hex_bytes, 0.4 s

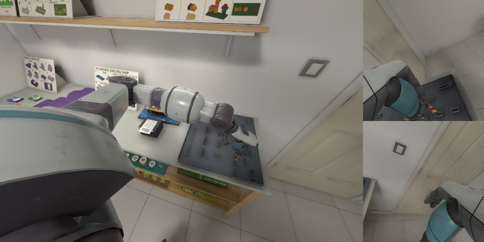R 556 143 93, 0 100 0, 74 0 68, 119, tips 21 -14 152, 30 130 154, 6 130 155. L 294 533 324, 9 100 -3, -99 9 7, 0, tips 21 -49 153, 25 -68 155, 9 -54 81. Base. Head 48 44. Camera 639, 0 69 72, 100 0 0

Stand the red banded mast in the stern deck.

80080080080080080000080080080080080080080080080061C8B64F28147D1648FFF800800800800800800800800800800800800800800
